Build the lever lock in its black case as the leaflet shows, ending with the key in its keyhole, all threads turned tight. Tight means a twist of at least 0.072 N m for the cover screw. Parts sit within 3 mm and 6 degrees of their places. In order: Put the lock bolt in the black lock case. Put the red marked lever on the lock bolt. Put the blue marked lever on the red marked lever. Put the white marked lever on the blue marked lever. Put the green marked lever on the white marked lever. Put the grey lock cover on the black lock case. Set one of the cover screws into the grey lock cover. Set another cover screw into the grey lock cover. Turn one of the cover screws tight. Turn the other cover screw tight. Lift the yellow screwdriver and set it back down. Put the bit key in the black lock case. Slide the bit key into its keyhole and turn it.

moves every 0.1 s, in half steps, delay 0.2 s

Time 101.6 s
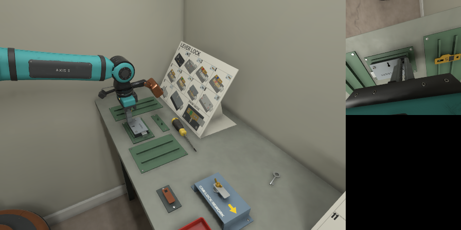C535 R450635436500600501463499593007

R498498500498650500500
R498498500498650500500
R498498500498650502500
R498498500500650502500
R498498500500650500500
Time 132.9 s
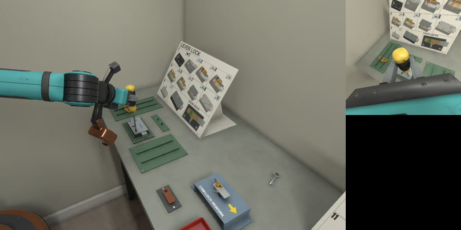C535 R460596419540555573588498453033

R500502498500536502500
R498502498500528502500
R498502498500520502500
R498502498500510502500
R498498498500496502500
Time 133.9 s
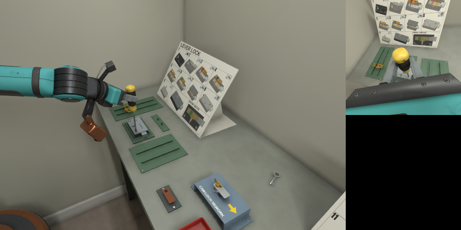C535 R461596419554555564577499436033

R498468502
R501472504
hold
hold
hold
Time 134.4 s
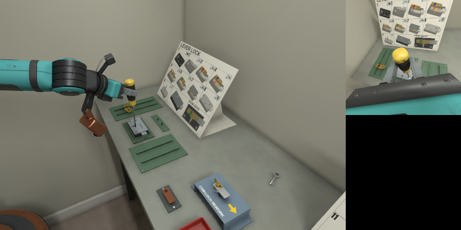C535 R461590419552555565578498438033

hold
R491492509500496500500
R485488520500492500500
R472488544500484500500
R459492563502476498500
R451494578502472498500
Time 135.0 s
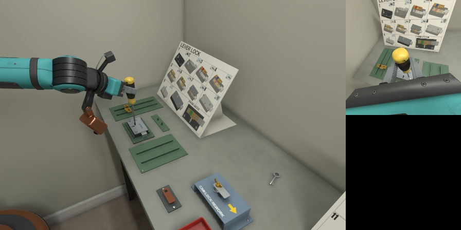C535 R460589421551555566580499440033

R449496580502470500500
R456498569500474500500
R467502549500480500500
R478504529
hold
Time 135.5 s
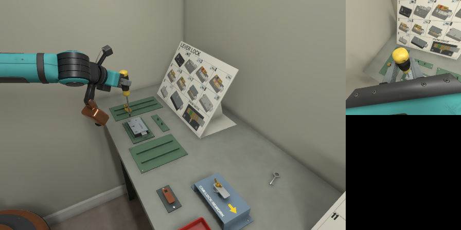C535 R452589435539555574589498455033

hold
hold
hold
R497504496
R499510492
R499514492
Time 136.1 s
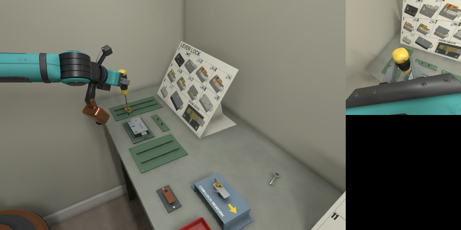C535 R450590438536555576591498458033

R499516494
R498514498
R498514498
R496512499
R496510499
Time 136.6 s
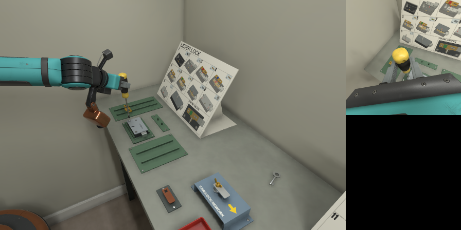C535 R451593437536554576591498458033

R496508499
R498508500
R498508500
R498508500
R498504498500508500500
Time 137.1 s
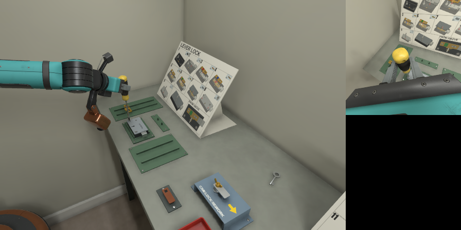C535 R450596437536555576591498458033

R498502498500518500500
R500500498500532500500
R500502498498542500500
R500502498498550502500
R500502498500552502500
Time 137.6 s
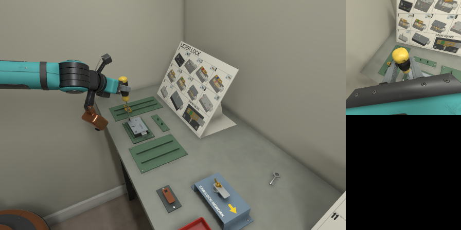C535 R451596437544554572586498449033

R500502498500546502500
R500502498502538500500
R500502498502524500500
hold
R500498500500496502500
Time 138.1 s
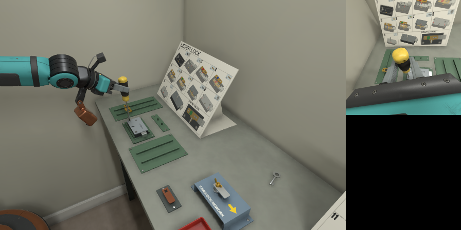C535 R451596437562555556568498427033

R498494500500486502500
R498486500500482500500
R496476501
R498466500
R498466500500496500500
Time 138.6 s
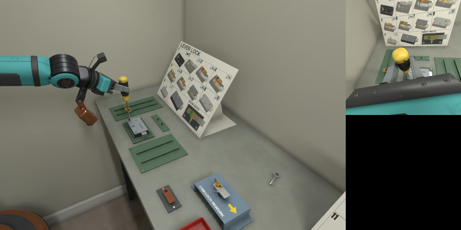C535 R451596437561555557568499427033

R500468502
R501474504
R501482504
hold
hold
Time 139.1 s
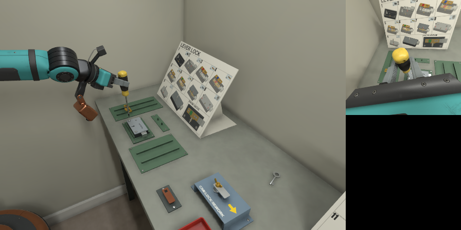C535 R451590437559555559571498430033

hold
R504494499498498500500
R514494500494496503500
R524494500491492505500
R531494502489490508500
R539496502485488510500
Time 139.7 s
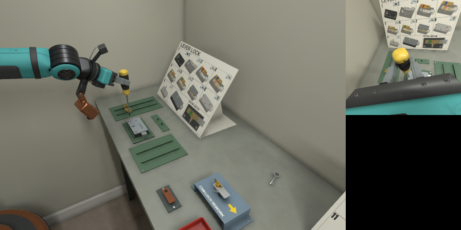C535 R453589438558557559572498431033

R547498505482484513500
R558500508476480514500
R568506510470476517500
R577512513464472517500
R583518514458468518500
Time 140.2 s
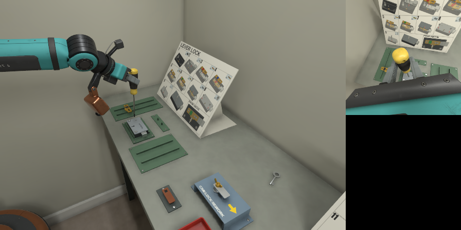C535 R460589438549566557578496437033

R587526516452464517500
R587532516448462518500
R585540516441458515500
R581548512437456513500
R572556508435454510500
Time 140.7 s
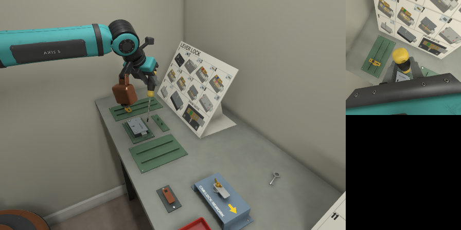C535 R479594441525588540592492461033

R563562503434456506500
R554564494436456501500
R546566485437458497500
R539566478440460493500
R534562471444462490500
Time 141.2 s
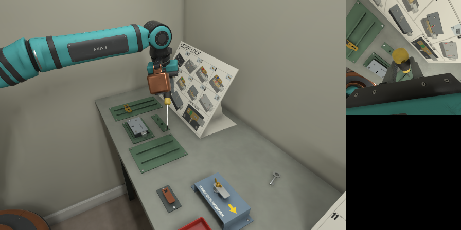C535 R493606442512599504599488496033

R528558468452466489500
R523552466456468488500
R520554469464474489500
R516554469470478488500
R512558474476482489500
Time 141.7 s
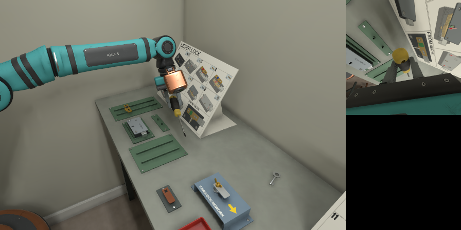C535 R500619436520594473596486524033

R509560476480486491500
R508562483485488494500
R506560485487490496500
R503550490
R499538494
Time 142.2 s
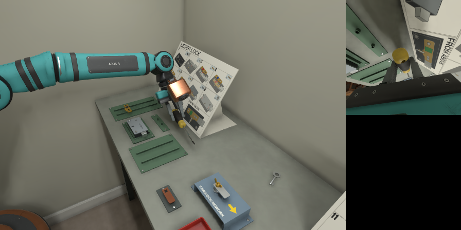C535 R502630431528588462592486536033

R498526498
R498518500500500498500
R498510500
hold
hold
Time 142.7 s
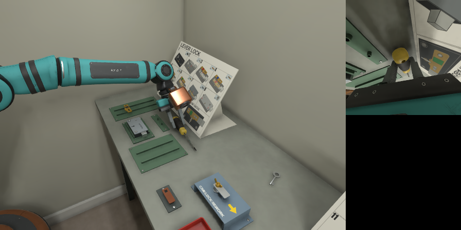C535 R503639430530587460591486539033

R498498498500500500510
R498498498500500500509
hold
hold
hold
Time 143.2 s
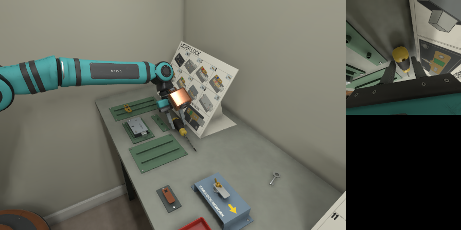C535 R503640430531586460591486539042

hold
R498466500
R498440500500496500500
R500436500501476506500
R502452500504450512500
R508470501504418514500
R514476500504394514494
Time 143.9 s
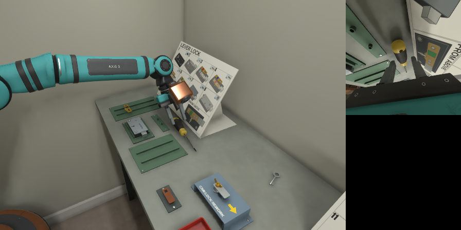C535 R503632430532587462589487545042

R532476485501384508500
R556478468500386502500
R581484444499404496500
R598488427499422492500
R609492415499438490500
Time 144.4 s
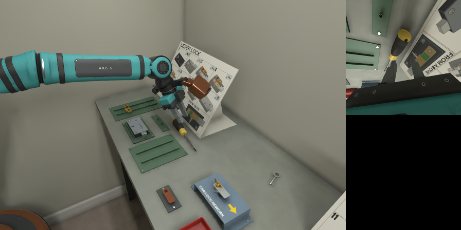C535 R509628428541590489540493591036

R614494411498446488500
R614496409498448488500
R614494407498450486500
R614496407498452486500
R614496407496454484500
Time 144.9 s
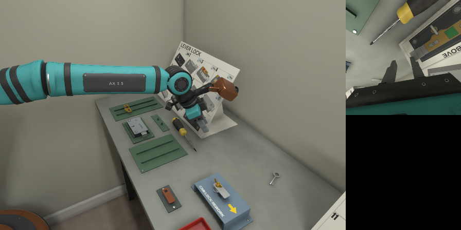C535 R531628412547588507497493600036

R614498409496460484500
R612502409496466486500
R612510409499476490500
R612516407499484492500
R612520407499488494500
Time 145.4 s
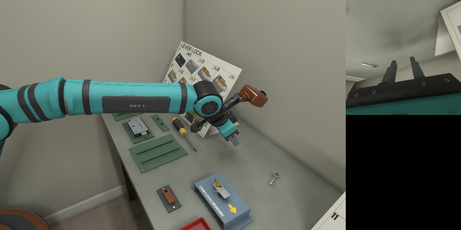C535 R553628393551584519468498595036

R610520407499492494500
R601518415499492496500
R590516424499494496500
R568512440
R550508456
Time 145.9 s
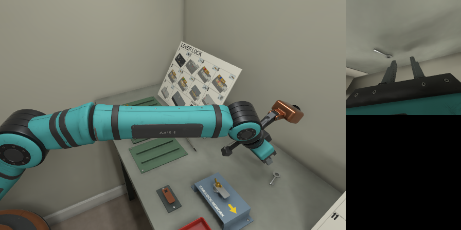C535 R575632375552582523461499592036

R528502474
hold
hold
hold
hold
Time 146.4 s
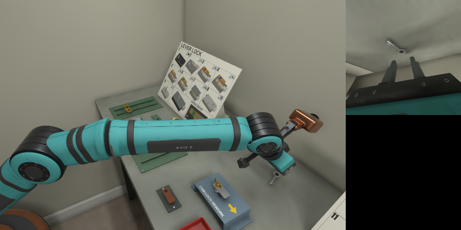C535 R583634368552582523460500591036

R496512501500498498500
R496526501
R496532501
R498528500
R498520500
R498510500
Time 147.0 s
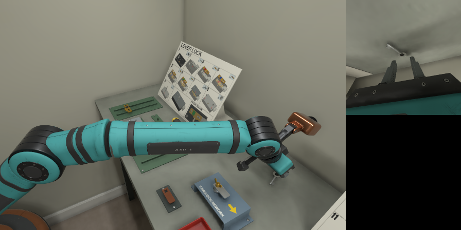C535 R583638368553582524459500591036

hold
hold
R498496500500500500464
hold
hold
hold
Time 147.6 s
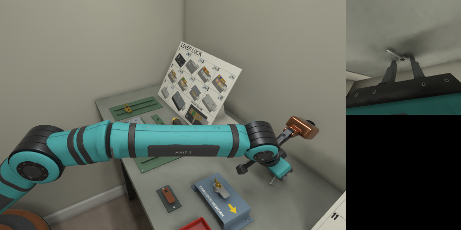C535 R583641368553582524459500591036

R496496499
hold
hold
hold
R498478498
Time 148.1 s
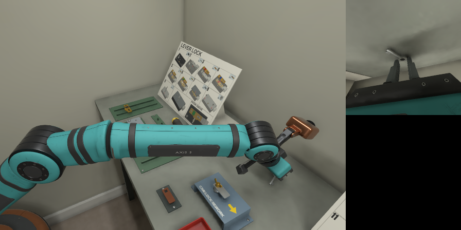C535 R583641368553582524459500591021

R494460501500502500500
R479440507501508504500
R458430516501518508500
R425432529502532516500
R399440539503544522500
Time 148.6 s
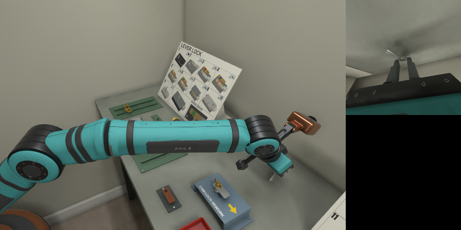C535 R582635368552582523461500592021

R376458548501554524500
R364476554501562524500
R358490555499566522500
R356496555497568521500
R355498556497568519500
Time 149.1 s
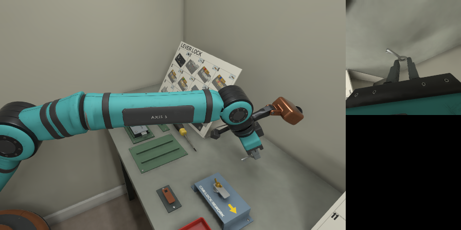C535 R562627377545589509493494600021

R355498556494568517500
R355496556494568513500
R355496558491568509500
R355498558491570507500
R356498555489570506500
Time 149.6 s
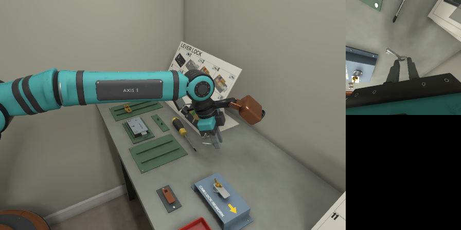C535 R534627389534593488539497592021

R356496555486570502500
R356496555486570500500
R355496558483568496500
R355494558483568492500
R357496557480566491500
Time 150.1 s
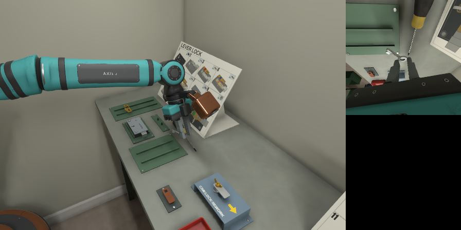C535 R509627399524592469574503567021

R359498557480564489500
R372506553482556488500
R388516547482548490500
R414518535487534492500
R437520525491524495500
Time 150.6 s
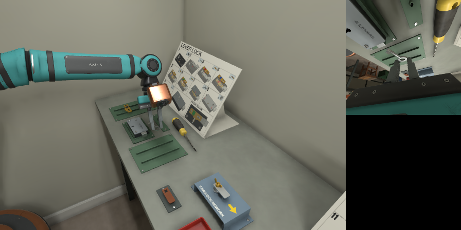C535 R479627412512585449597501524021

R462520514
R481520507
R492518503
R496516501
R498510500
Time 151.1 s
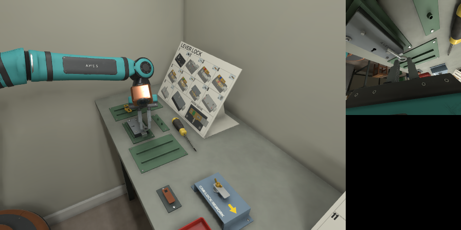C535 R470631416507582443599499511021

hold
hold
hold
hold
R498496500500500500512
hold
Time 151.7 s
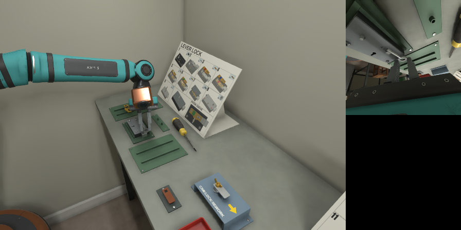C535 R470634416507582443599500511021

hold
hold
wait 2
R496496501508498503503
R496494501517496506500
R496492503532492510500
